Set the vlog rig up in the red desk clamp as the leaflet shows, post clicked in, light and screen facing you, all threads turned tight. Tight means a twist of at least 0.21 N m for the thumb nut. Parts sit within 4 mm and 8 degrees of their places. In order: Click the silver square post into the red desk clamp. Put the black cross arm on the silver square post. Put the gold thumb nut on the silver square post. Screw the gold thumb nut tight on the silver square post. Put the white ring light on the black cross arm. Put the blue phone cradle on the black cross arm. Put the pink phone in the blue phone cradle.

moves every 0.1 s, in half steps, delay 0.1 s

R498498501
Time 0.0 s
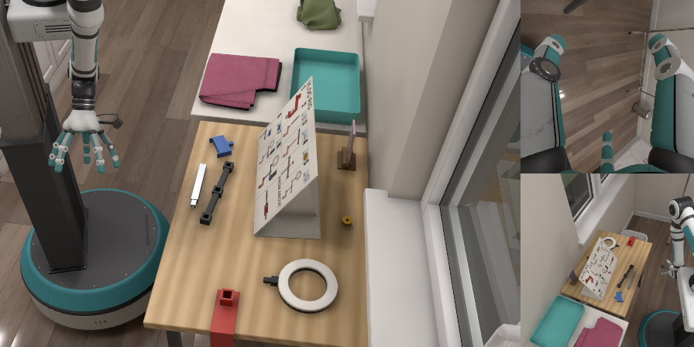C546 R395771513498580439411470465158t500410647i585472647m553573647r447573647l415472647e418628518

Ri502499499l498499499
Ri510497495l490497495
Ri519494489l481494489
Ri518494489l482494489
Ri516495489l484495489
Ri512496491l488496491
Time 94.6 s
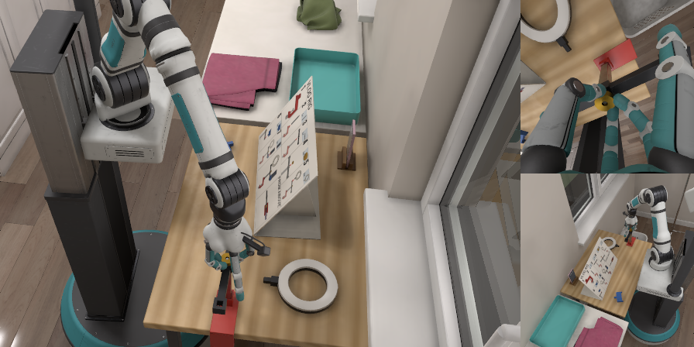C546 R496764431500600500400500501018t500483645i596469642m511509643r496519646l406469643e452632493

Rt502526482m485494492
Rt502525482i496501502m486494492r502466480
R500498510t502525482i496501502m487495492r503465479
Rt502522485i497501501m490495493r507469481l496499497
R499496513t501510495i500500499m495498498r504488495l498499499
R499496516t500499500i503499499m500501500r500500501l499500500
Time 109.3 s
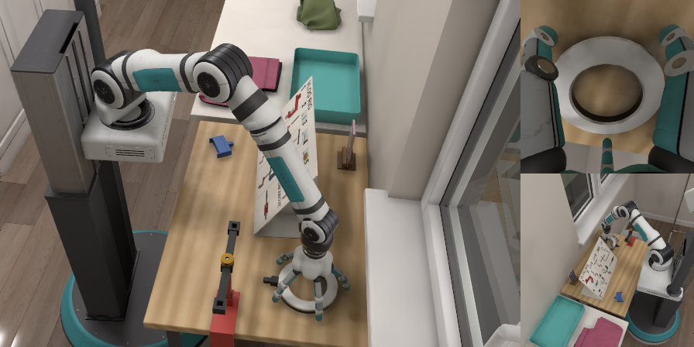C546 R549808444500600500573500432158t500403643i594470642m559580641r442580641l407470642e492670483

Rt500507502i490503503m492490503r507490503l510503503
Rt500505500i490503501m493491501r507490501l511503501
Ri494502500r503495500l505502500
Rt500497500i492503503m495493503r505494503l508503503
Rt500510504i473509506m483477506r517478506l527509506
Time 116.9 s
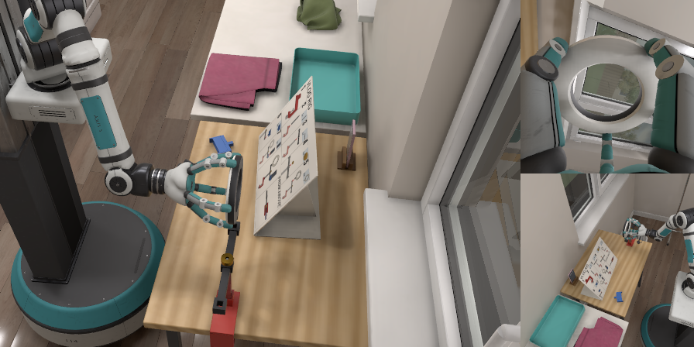C546 R497734459599499488492419442151t500414647i580473647m549567647r451566648l421473647e404648512

hold
hold
Ri449523500m473455499
hold
R498496504
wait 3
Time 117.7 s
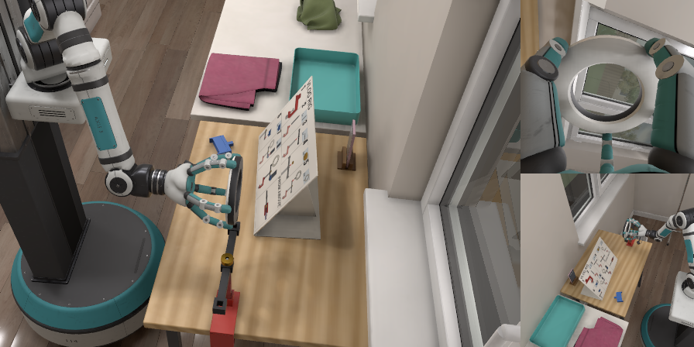C546 R497735460599500488492419442151t500414647i580473647m549567647r452566648l421473647e405648512

R498498501
R497502500
R497506500497502500500
R497508502
R498508504500500500500
R498508501
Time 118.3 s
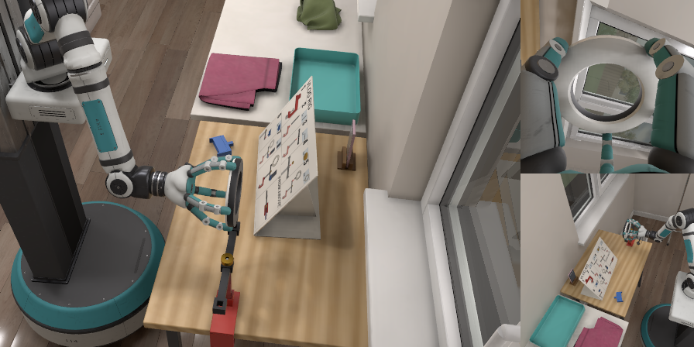C546 R497737459599499487492419442151t500414647i580473647m549567647r452566648l421473647e405649511

R498508501
R497508502
R497508502
R497510500
R497510500i449524500
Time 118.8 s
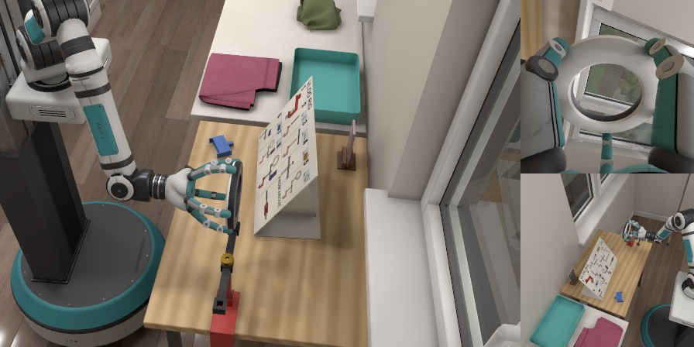C546 R497739459599499487492419442151t500414647i580473647m549567647r452566648l421473647e406651510

R496508501
R496506501
R496506501
R496508501
R496508501
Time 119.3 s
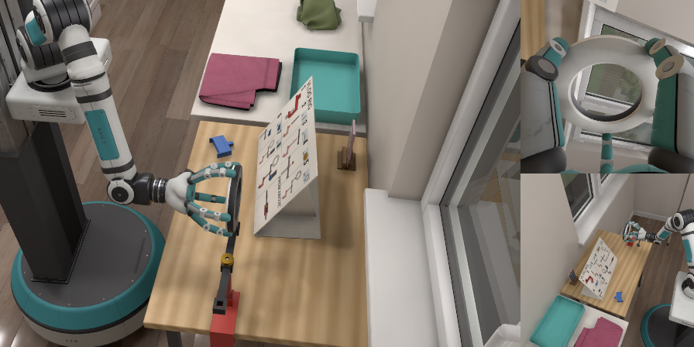C546 R497742459599499487492419442151t500414647i580473647m549567647r452566648l421473647e407653508

R497506502
hold
hold
hold
R498498501500500500500
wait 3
R498498501500500500500
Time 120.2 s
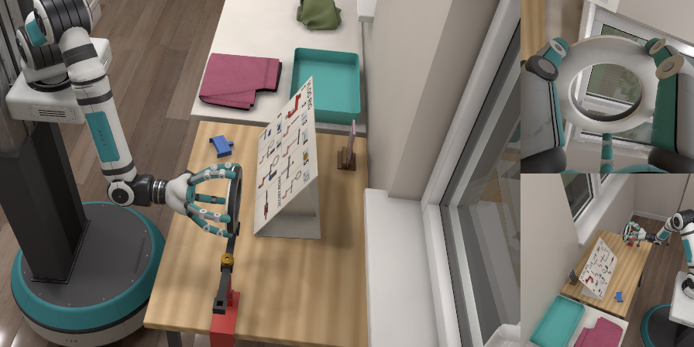C546 R497743459599499487491420441151t500414647i580473647m549567647r452566648l421474647e407654507

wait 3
R497500502t501520504i463516504m481468503r521471503l535513503
R497502502498500501500t500506502i489505503m495491503r506492503l510504503
Rt500499500i501500500m500500501r499500500l499500500
R497500500498500501500m500500501r499500500
R497498500t500499500m500499500
Rt500499500i499500500m500499500r500500501l499499500
R497496502t500497500i501499501m501501501r499502501l497499500
R495496503t500493498i506497499m504505499r495506498l492498498
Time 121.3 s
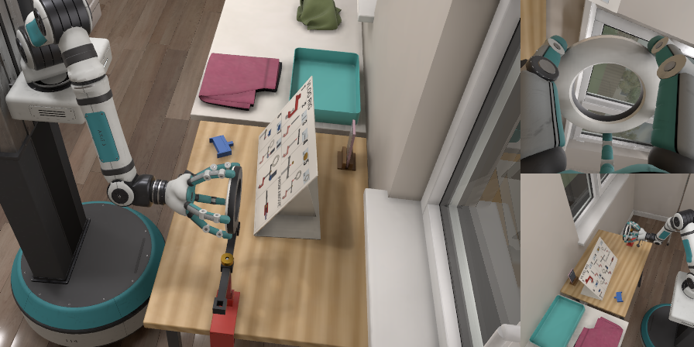C546 R496743459599499487492419442158t500411647i584473646m551571647r450569648l418473647e407654508

R485496503t500491496i510496496m506508496r494508496l490497496
R472498505t500490494i510497494m507509494r492510493l489497494
R456498507t500492495r494508494
R449498507t500496497m503504496l495499496
R465496505m501502498
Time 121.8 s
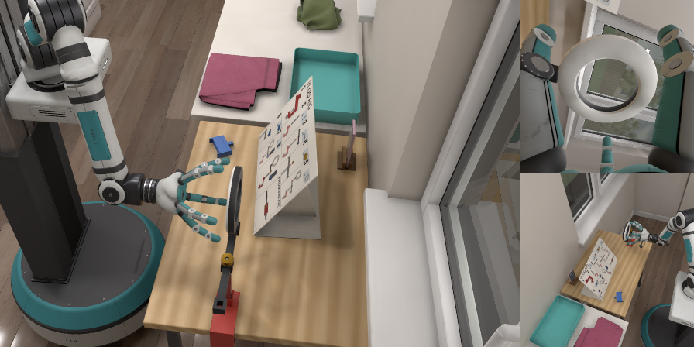C546 R490743460599499487492419442158t500399641i595469641m559580642r442580641l406469642e405652507

hold
hold
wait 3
Rt500501500i501500499l499499500
Rt500504502i506498497m498498502r502498502l495498498
Rt500507504i508498496m496495504r504495504l489496494
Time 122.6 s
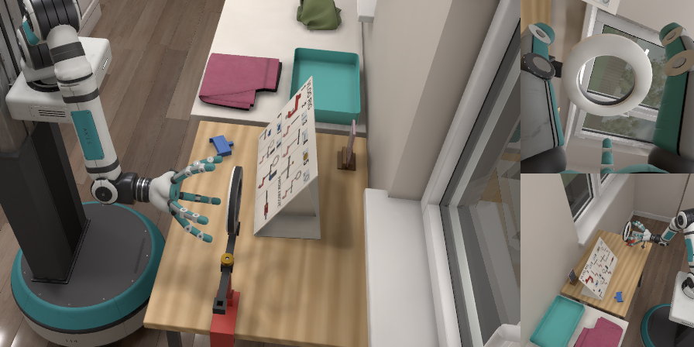C546 R487743461599499488492419442158t500399640i596469640m559581640r441581640l404469640e402652507

Rt500509506i511497493m494492506r506492506l486496491
Rt500508505i512496491r505493505l491497494
Ri509497493l494498495
Rl496499497
Ri502499498
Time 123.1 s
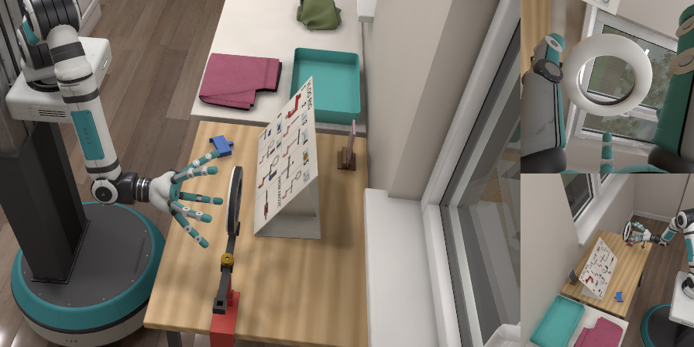C546 R487743461599499488492419442158t500410647i612464630m553573646r447573646l388464630e402652507

hold
R491498509500500503500t500503499m497496500r502497500
R477500519501502504500t500507500m495494500r504494500
R468500537505504514500t500509500m494492500r506492500
R466498560511508526500t500510500m494492500r506492500
R469498581516512537500t500509500m494491500r506492500
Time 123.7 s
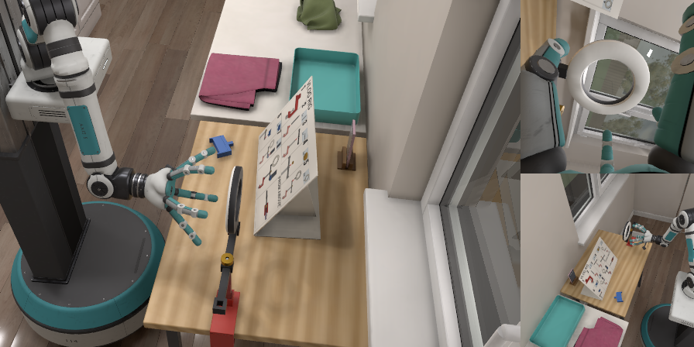C546 R483743464599504486495419441150t500417647i612463629m548567647r451567647l387464629e400648510

R475500596518514543500t500507500m494491500r506491500
R481502601519514548500t500505500m494491500r506491500
R489504606521516547500t500505500m493491500r506491500
R496506606521518547500t500506500m493491500r507491500
R500510605521518547500t500507500m497496500r503497500
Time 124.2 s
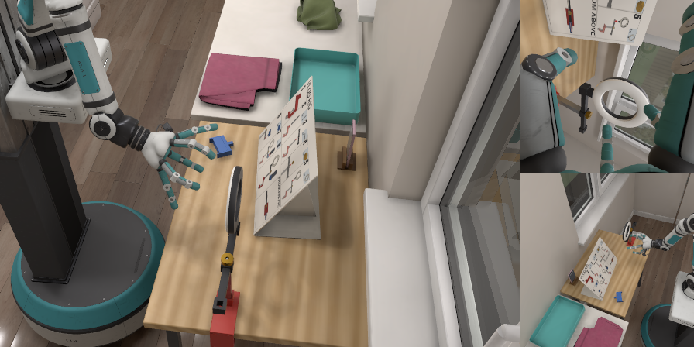C546 R477745489587544478515433427121t500428647i613463629m539554647r460554647l387464629e392628539

R504516603521516544500t500508500m497496500r503497500
R507522600523518543500t500509500r502497500
R509526594521518541500t500499500m498497500
R511530585519516538500t500509499i498501502m492489499r508489499l502500502
R510536581519516533500t500499500i501500500m500499500r501499500l500499500
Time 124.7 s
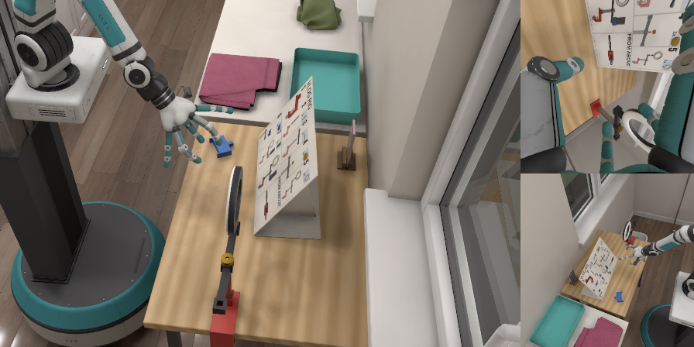C546 R478751516559577477523457413103t500439647i613463629m534548647r465548647l387464629e384623558

R510542584517516532500t500503500
R509548586519516533500t500501500m503504500r497503500l499500499
R511552585519518533500t500502500m502503500r498502500
R510554581520518532500i499500501
R511556578521518534500
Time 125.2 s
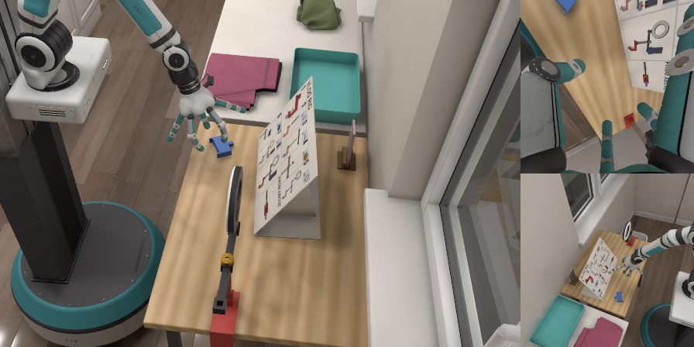C546 R480762538529594484519478404099t500442647i614463628m534546646r466546647l388464630e397626560

R510558576523516533500
R508558575520514528500l498499498
R506558574515512521500
R504560575508506511500
R503560574
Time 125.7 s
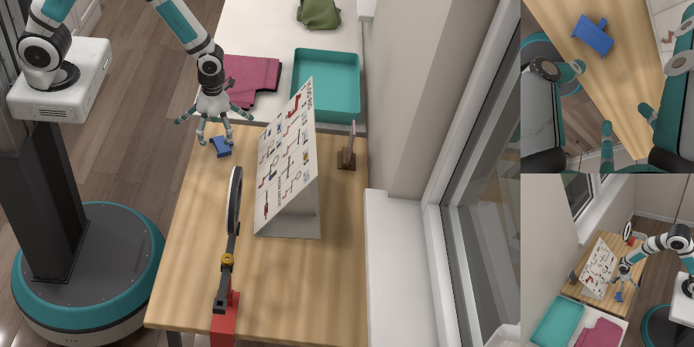C546 R483780561500600499507499400100t500442647i613463629m534547647r466547647l387463629e421638564

R500558563
R498556550
R499550530
R499538513
R498520501
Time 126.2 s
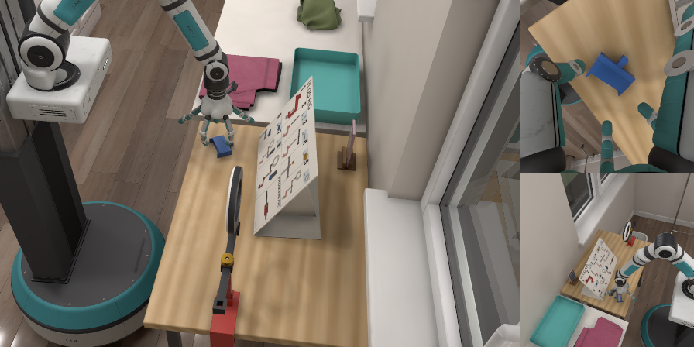C546 R483794575499600499507499400100t500442647i613463629m534547647r466547647l387463629e430645570

hold
hold
hold
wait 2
R498500497
R499500496
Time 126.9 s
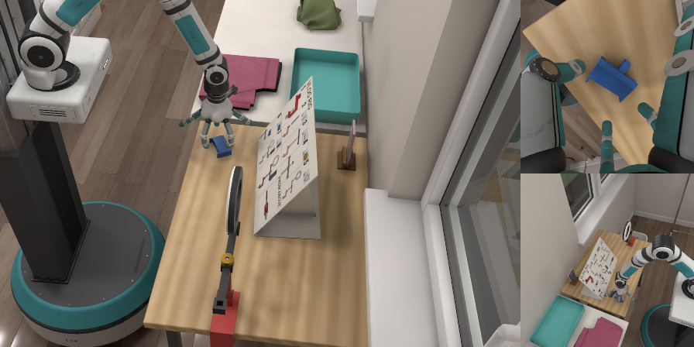C546 R483797575500600500507500400100t500442647i613463629m534547647r466547647l387463629e431647570

hold
hold
hold
R499508498
R500522500
R500532500
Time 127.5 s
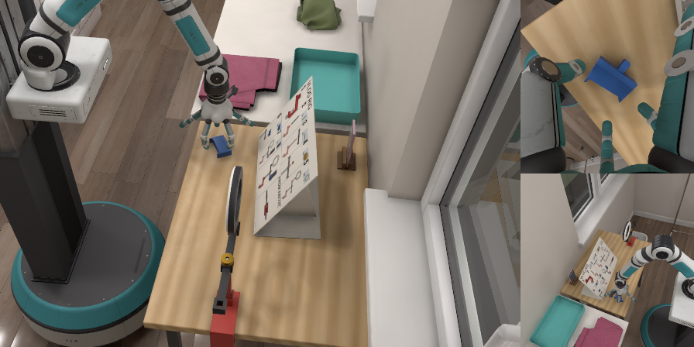C546 R484798575500600500507500400100t500442647i613463629m534547647r466547647l387463629e432647570

R500534500
R497530500
R497524500
R499516498
R499510498
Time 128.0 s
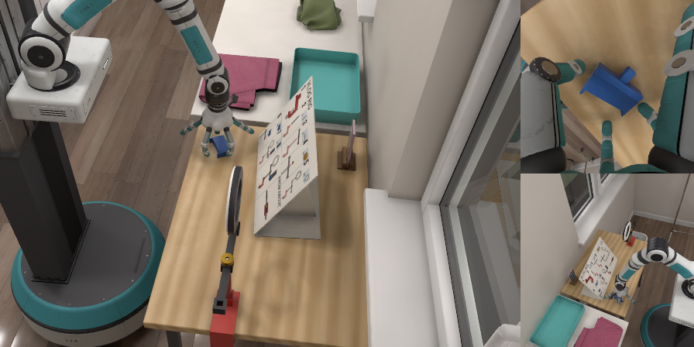C546 R484806575500600500507500400100t500442647i613463629m534547647r466547647l387463629e437653571

R499504498
hold
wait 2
Rt500503500m498497500r502497500
Rt500507500m496494500r504495500
Rt500510500m494492500r506492500
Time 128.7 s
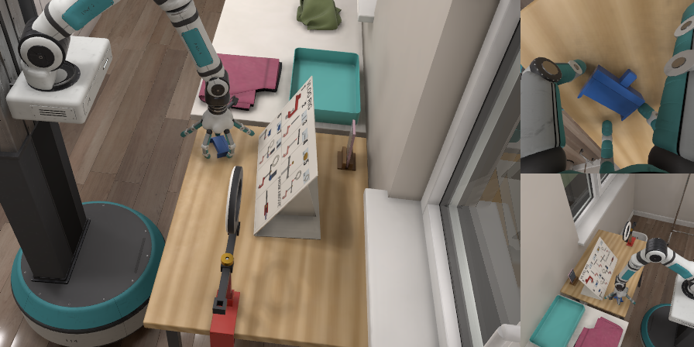C546 R484808575500600500507500400097t500444647i613463629m533546647r467546647l387463629e438654571

Rt500511500m493491500r507491500
Rt500511500m493490500r507490500
Rt500501500m500499500r505493500
Rt500512497i499501501m495491498r505494498l502501502
Rt500523492i496502504m488482494r509488495l505502504
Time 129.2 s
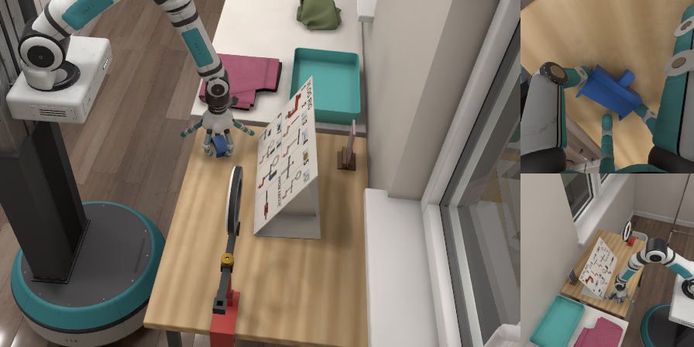C546 R484808575500600500507500400077t500452647i613463629m529541647r475534647l387463629e438654571

Rt500532487i493502506m483475490r513483491l507502506
Rt500529488m484473490r510486493l506502505
Rt500529488i494502505m484466488r508489495l506502505
Ri494502505m485462487r504495498l506502505
Ri494502505l506502504
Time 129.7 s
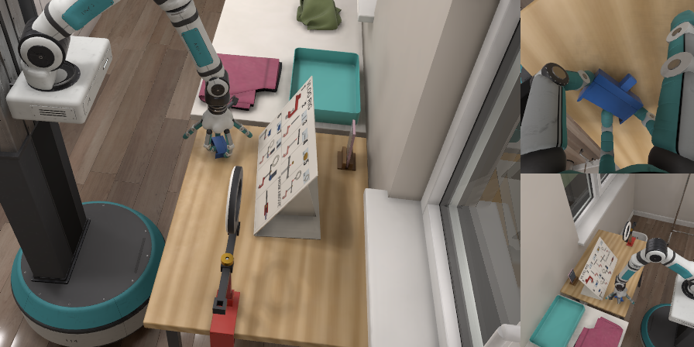C546 R484808575500600500507500400061t500459645i605466636m525545647r486519640l395466636e438654571

Rm486462487l506502504
Rm486461486r505497498l505502503
R497490492m486461486l506502504
R498474480
R499456464500506497500m486462487r504498499l505501503
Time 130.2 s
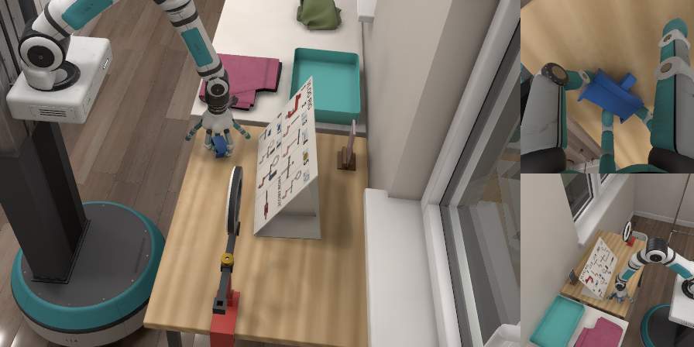C546 R484807574500600500507500400061t500459645i600467640m527544647r487519640l404469642e438654571

R497440451498514497500l502501501
R495430440494526492500
R496426435491540487500m483462485r503498498l501500500
R495428430489550484500
R496428427489552481500l502500501
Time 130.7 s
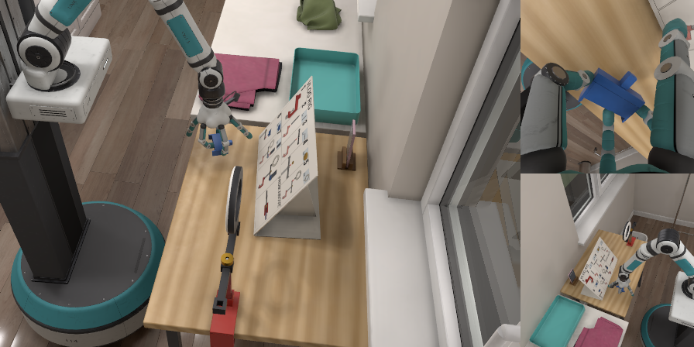C546 R483790560507600494483496402061t500459645i600467640m529543647r489519640l407470644e427642564

R497428426491552480500
R496428425492552479500m484462486r502499499l502501501
R494430421496552476500
R494432419498552477500
R496434417500552476500
